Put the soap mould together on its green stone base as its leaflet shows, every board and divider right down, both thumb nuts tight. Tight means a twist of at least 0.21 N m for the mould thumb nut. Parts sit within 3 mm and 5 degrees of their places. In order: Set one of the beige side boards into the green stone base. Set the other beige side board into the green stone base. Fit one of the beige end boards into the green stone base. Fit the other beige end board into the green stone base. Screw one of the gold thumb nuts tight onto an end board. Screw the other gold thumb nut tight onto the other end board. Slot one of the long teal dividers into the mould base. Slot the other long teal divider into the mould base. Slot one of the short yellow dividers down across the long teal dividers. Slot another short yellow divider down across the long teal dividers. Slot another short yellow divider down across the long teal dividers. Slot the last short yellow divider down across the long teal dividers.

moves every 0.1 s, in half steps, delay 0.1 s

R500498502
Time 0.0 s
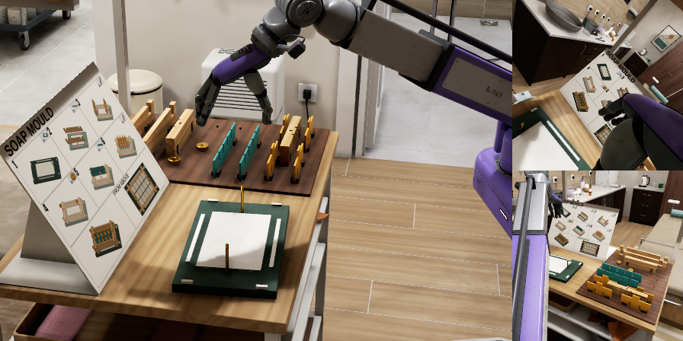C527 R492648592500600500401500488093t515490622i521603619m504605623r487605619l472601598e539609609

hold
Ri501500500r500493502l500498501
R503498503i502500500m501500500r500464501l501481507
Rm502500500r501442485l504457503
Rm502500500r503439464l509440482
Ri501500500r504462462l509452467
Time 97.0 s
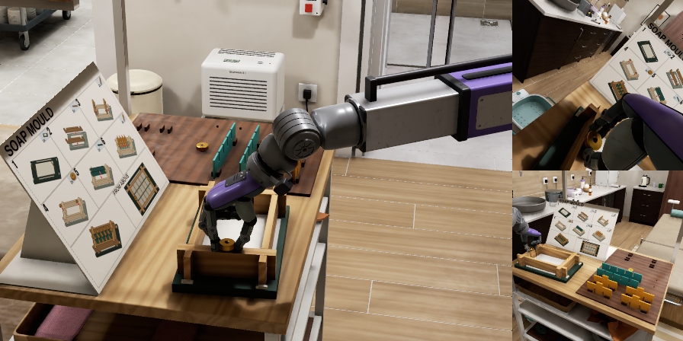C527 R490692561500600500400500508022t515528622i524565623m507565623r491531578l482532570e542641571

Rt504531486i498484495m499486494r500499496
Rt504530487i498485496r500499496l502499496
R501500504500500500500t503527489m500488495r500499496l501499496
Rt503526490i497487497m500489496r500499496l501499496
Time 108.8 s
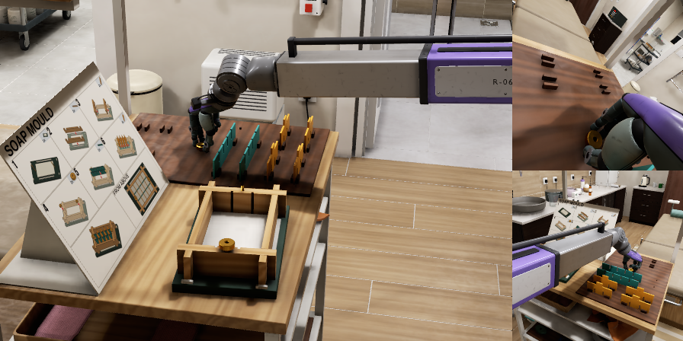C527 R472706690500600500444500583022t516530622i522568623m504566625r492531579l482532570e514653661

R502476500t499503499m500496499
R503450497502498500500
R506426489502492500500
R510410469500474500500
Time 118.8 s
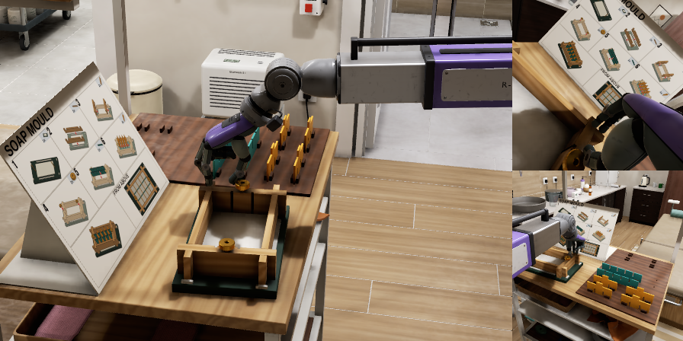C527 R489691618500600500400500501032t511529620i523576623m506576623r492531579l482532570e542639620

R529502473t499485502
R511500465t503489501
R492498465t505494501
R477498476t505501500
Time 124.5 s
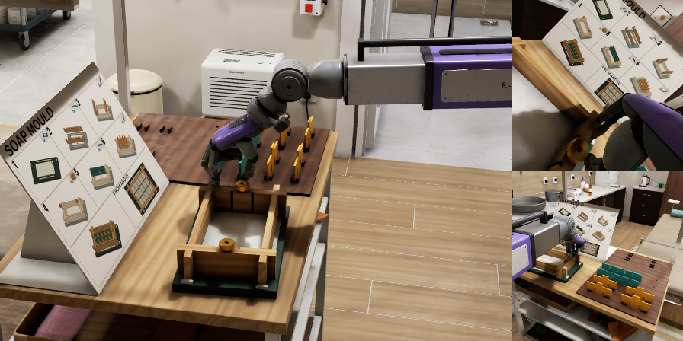C527 R491692618500600500400500500042t510519621i523576623m506576623r492531579l482532570e545640620

R516500501500448500500t504500501
R508500498500418500500t504502500
R503498495500404500500t503503500
R501498496498402500500
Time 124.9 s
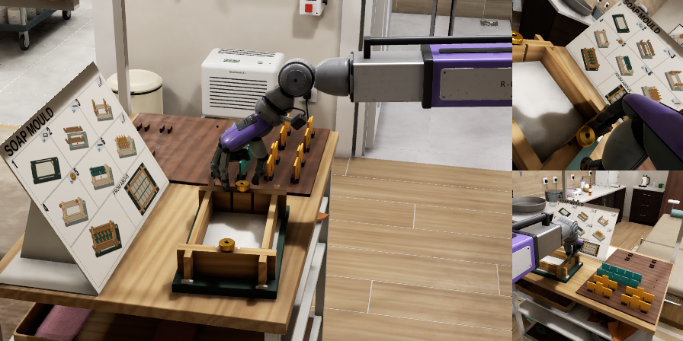C527 R494692618500600501409501458043t514518622i523576623m506576623r492531579l482532570e543640629

R503498495498402500500
R503498495498402500500
R503498495500402498500
R503498495500402498500
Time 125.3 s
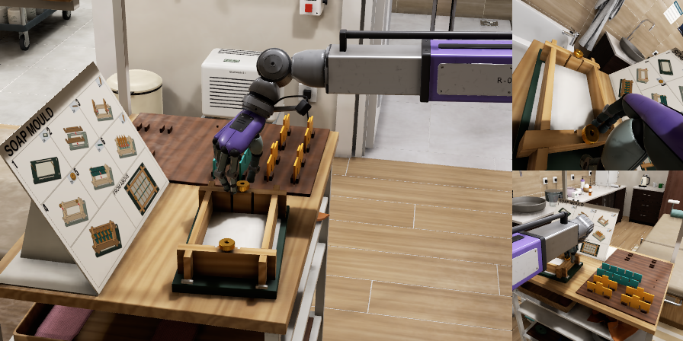C527 R495692616499600501452500412042t515519622i523576623m506576623r492531579l482532570e530640638

R503498495500402498500
R503498495500400498500
R503498495500402498500
R503498493500402498500
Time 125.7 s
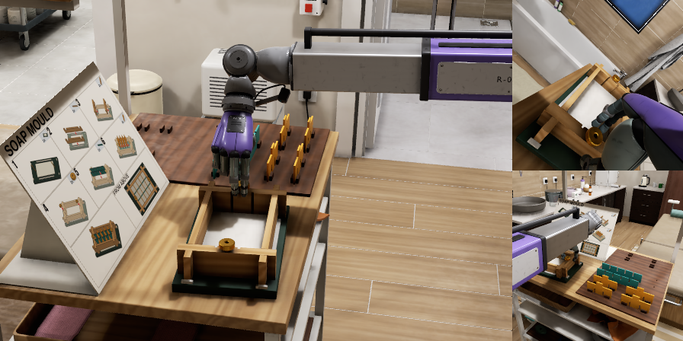C527 R495692616499600501513501401042t515519622i523576623m506576623r492531579l482532570e513641638

R505498493500402498500
R503498495500422498500
R503498497500454498500
hold
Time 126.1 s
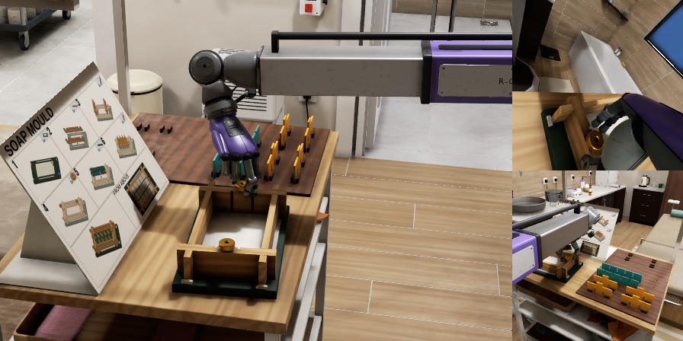C527 R495693614499600500558500419042t515519622i523576623m506576623r492531579l482532570e501641632

hold
hold
R500496498t500501500i501498500m500499500
R500494498t500505500i501495500m500496500
R500494498t500508500i500491500m500492500
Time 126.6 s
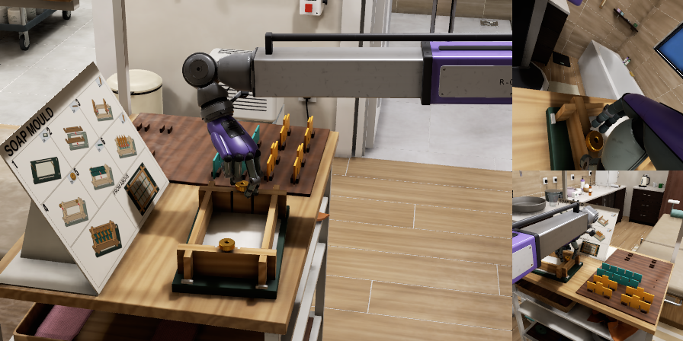C527 R495692614500600500561500420040t515520622i524575623m506575623r492531579l482532570e501641632

Rt500511500i500490500m500490500
Rt500510500i500494500m500490500
Rt500499500i500495500m500496501
Rt500501499i500497500m500501500
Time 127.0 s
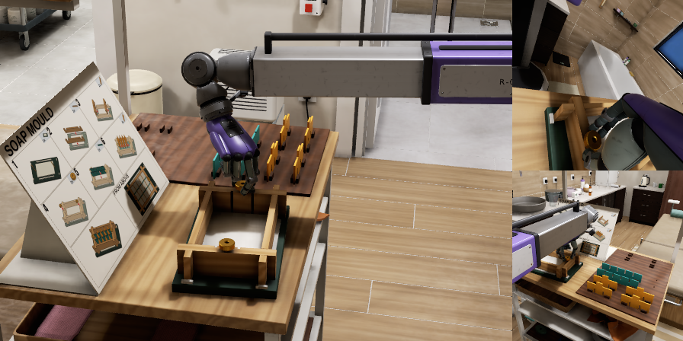C527 R495692614500600500561500420023t515527623i524565623m506565623r492531579l482532570e501640631

Rt501514495i499492498m500496497r500500497l501500499
Rt503526490i498487497m500490495r500499496l501499496
Rt502524491r500499496l502499496
Rr500499496l502499496
Rt502523491i498487496r500499496l501499496
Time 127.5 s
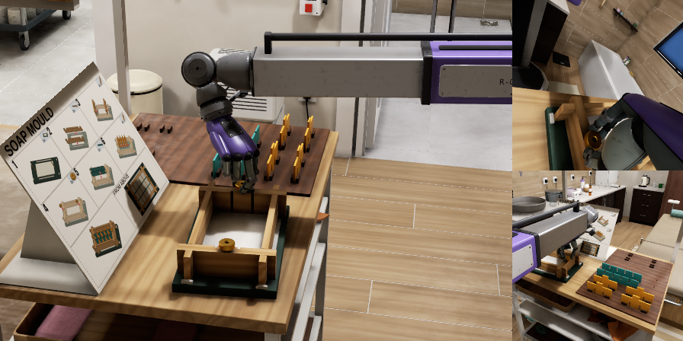C527 R495692614500600500561500420020t515529622i524564623m506563621r492530575l483531567e501640632

Rr500499496l501499496
Rt503523491r500499496l501499496
Ri497487497r500499496l501500496
Rt503524491m499491497r500499496
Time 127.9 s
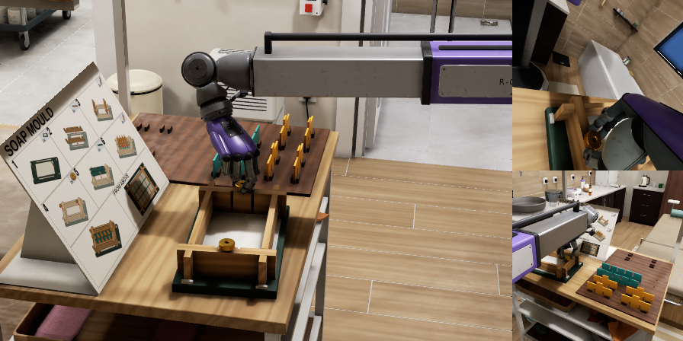C527 R495692614500600500561500420019t515529622i525564623m507563621r492529571l484530561e501640632

Rt503526489i497486496m499490496r500499496l500500498
R502498500500512500500t504529487i498484495m499489495r500499496l500500498
R500498500500532500500t504527489i498485496m500490496r500500496
R500496500500550500500t504526489l500501499
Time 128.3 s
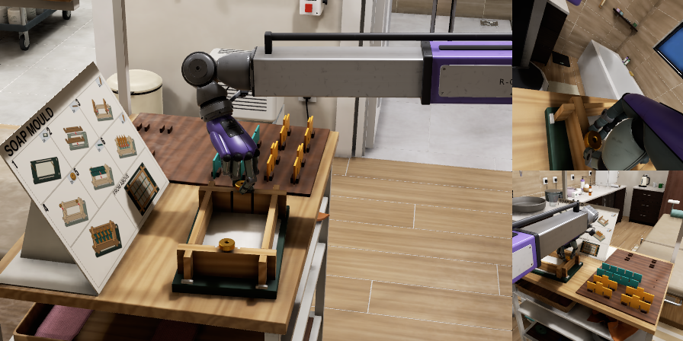C527 R495692614500600500554500416019t515529622i525564623m506563622r492528566l483530557e502640633

R500496502500556502500
R500498502500546502500t504525490i497486496m499491496r500501498
R500498500500526502500t504523491
R500498500500510500500t505522492i497487497r499501498
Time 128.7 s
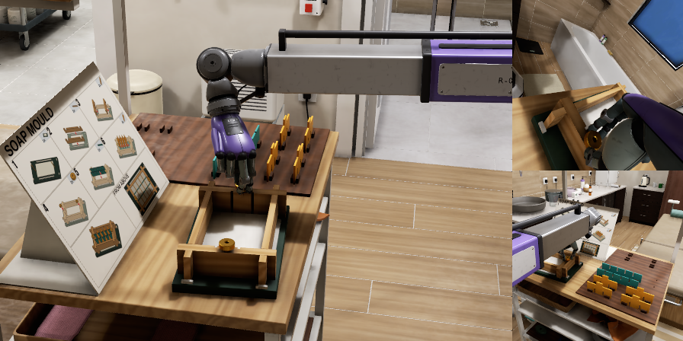C527 R495692614500600500527500404019t514530621i524564623m506563622r492529565l483531557e509640636

Rm500492497
Rt505521492
R500498500500502500500t504520493i498488497
R500498500500520502500t503520493i498489497m500494497
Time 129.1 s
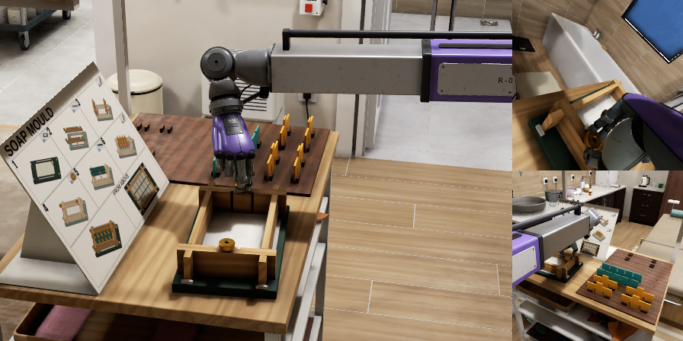C527 R495692614500600500526500403019t515529622i524564623m506563622r492529564l483531556e509640636

R500498502500540502500t503519493
R502498502498554502500m500494498
R502498502498556500500t503522492i498487497m499493498
R502496502500538500500t504525490i497485496m499490496
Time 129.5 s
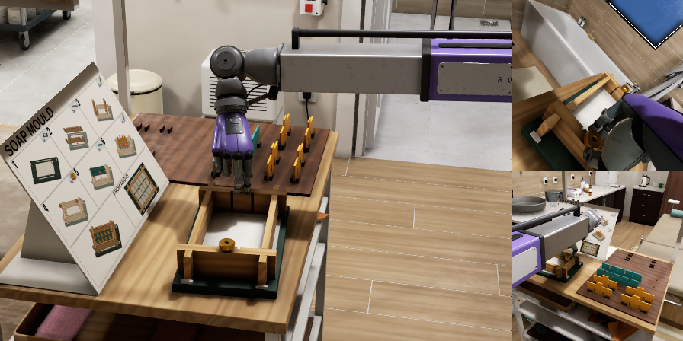C527 R495692614500600500500500400020t515529622i524564623m506563622r492529564l483531556e517640638

Rt505526490i497484496
R500498500t505525490i497485496
Rt505524491
Rt505523491i498486496m500492496
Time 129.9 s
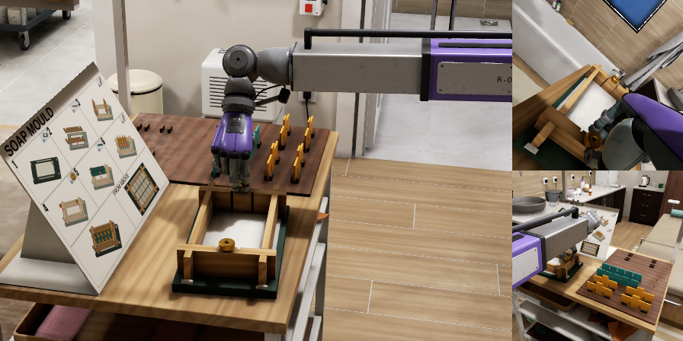C527 R495692614500600500488500401019t515529622i524564623m505563622r492529564l483531556e519640638

R500498500500512500500t504521492i498487496m500493497
R500498500500532500500i497488497
R502496502500550502500t504522492i497487497
R502496502500556502500t505524491i497486496m500492497
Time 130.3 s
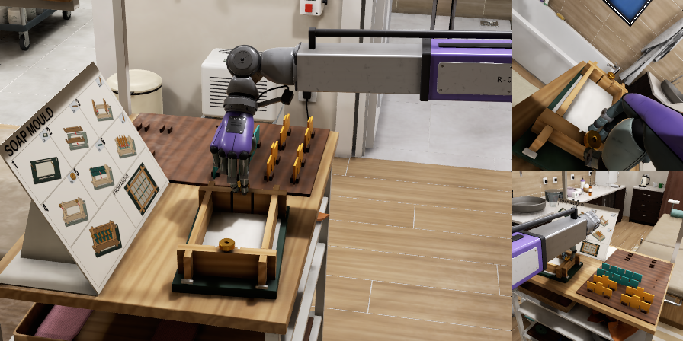C527 R495692615500600500472501404019t514529622i524564623m506563622r492529564l483531556e524640638

R502498502500548502500
R500498500t505522492
hold
hold
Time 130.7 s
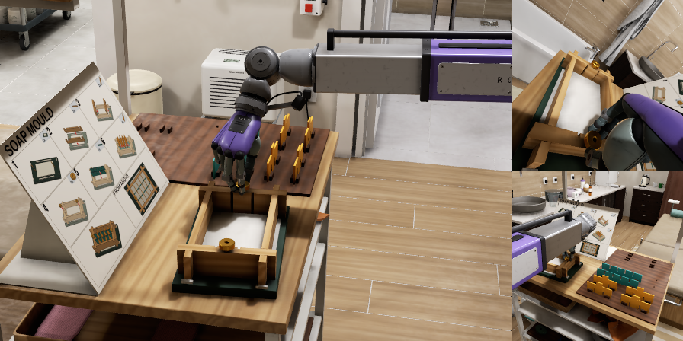C527 R495692614500600501452500412019t513529622i524563623m506563622r492529564l483531556e530640636

hold
R500498502498522500500t507523491
R500498502498544500500
R502496502500558500500
R500496502500556500500
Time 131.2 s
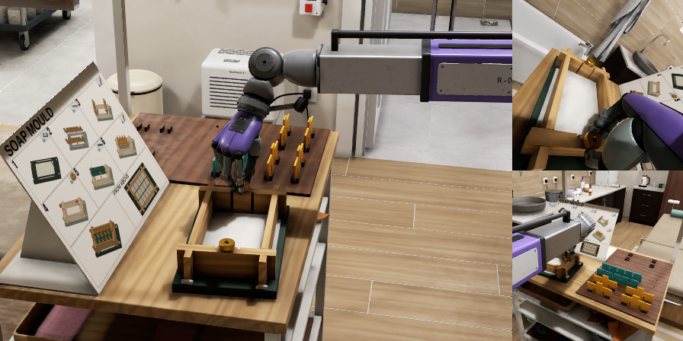C527 R495692615500600500438500422019t513529622i525563623m506563622r492529564l483531556e535640634

R500496502500538502500
hold
Rt509523491
R500498502
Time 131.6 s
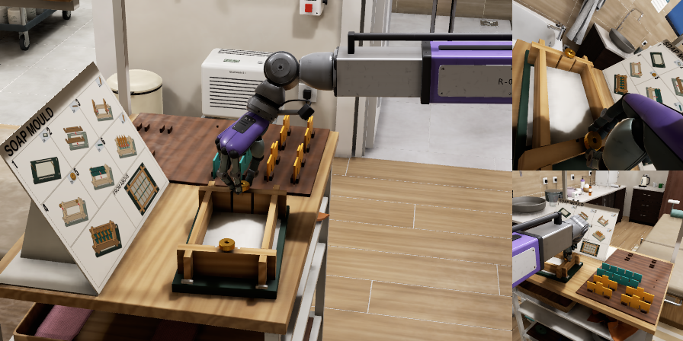C527 R495692615500600500423500437019t512529622i525563623m506563622r492529564l483531556e539640632

hold
R500498502500512500500t511523491
R500498502500532500500
R502496502500538500500
R502496500500526500500
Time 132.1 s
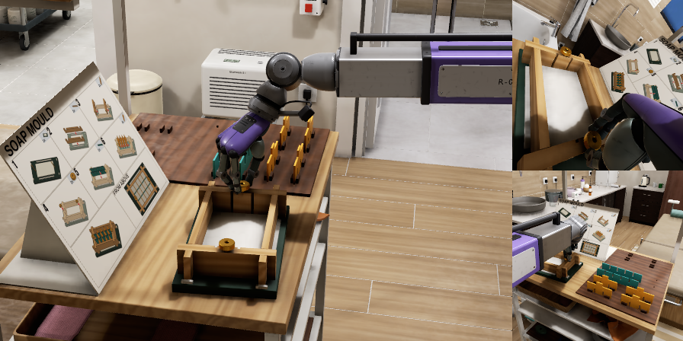C527 R495692615500600500416500446018t513530622i525564623m506562621r492529564l483531556e542640629

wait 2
Rt512522491i497486496m500494497
Rt510517494i497489497m500496498r500500499
Rt503506499i499496500m500499500
Rt500499500i500501500m500501500r499500500
Rr499500500
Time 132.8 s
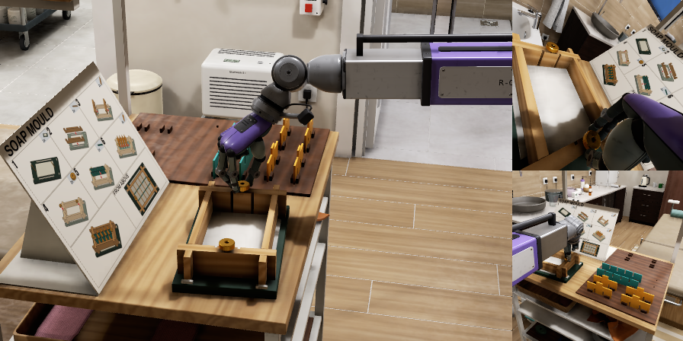C527 R495692615499600500412500453020t511529622i524564623m506562622r492529564l483531556e543640628

R504498499t501500500i500501500m500501500r500500499
Rt501500500i500503500m500501500r500500499
Rt501498500i501507500m500503500
Rt503494499i500506499m500508500r500500503l500499504
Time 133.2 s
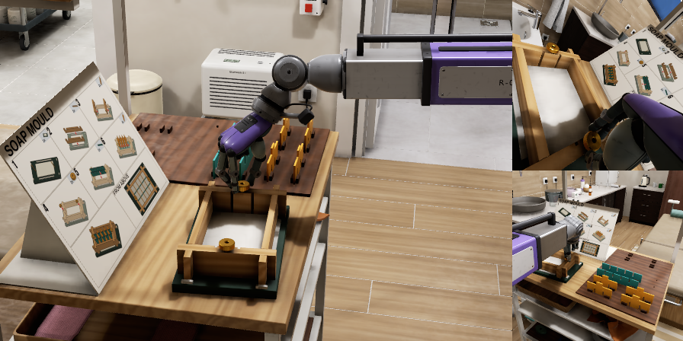C527 R495692615500600500412500453026t511526622i525570624m506565622r492529565l483531557e543640628

Rt504493500i499505500m500511501r500501507l500500504
Rt503496500i499503499m500507501r500501505l500500509
Rl500500505
Rr499502507l500501505
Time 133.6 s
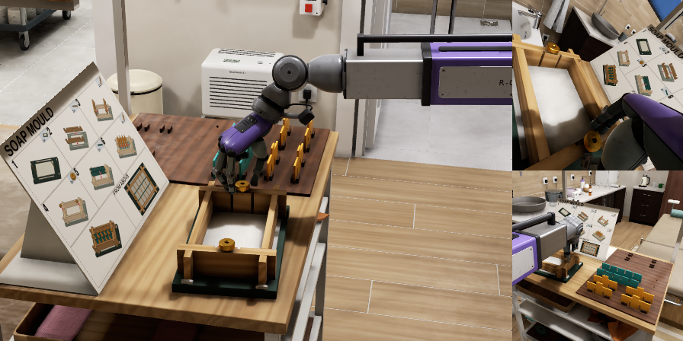C527 R495692615500600500412500453038t515521622i524573623m506574623r492530572l482531564e543640628

Rl500502505
Rr500501504
Rr500500502
Rr500500501l500500503
Rt500501500l500500502
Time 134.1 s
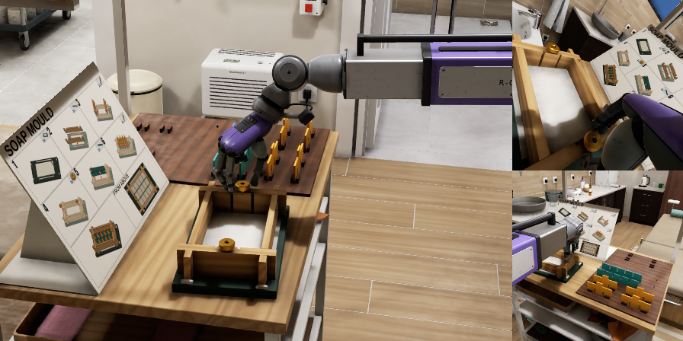C527 R495692615500600500412500453037t515522622i524574623m506574623r491531578l482532570e543640628

hold
Rl500500501
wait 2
Rt500503500i500498500m500497500
R502500500t500506500i500494500m500494500
Rt500509500i500491500m500491500
Rt500504500i500494500m500498500
Rt501507498i499498500m500497499r500500498l501500499
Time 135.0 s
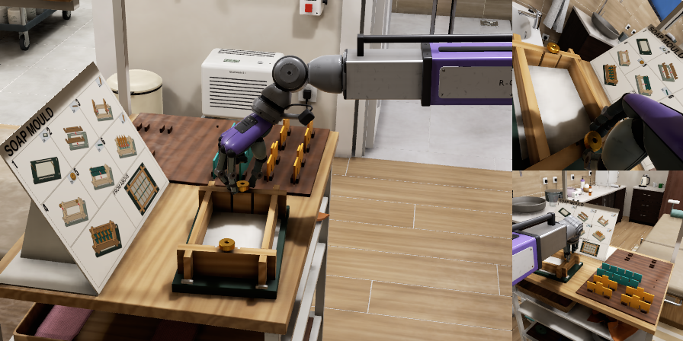C527 R495692615500600500412500453024t515527622i524566623m506567623r491531578l482532570e543640628

Rt502518493i498495498m500493497r500499496l501500497
Rt502521492i498493498m500491497l502499496
Rt502523491i499491498m500491497r500499496l502499496
Rt503525490i499489497m499490496r500499496l501499496
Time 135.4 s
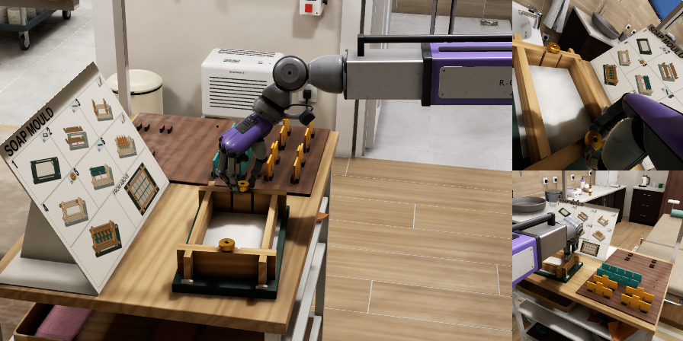C527 R495692615500600500412500453020t515530621i523565622m506564622r491530575l483531565e543640628

Rt503527488i499488497m499489495r500499496l501499496
Rr500499496l501499496
Rt503530486i498485496m500487495r500499496l501500496
Rr500499496
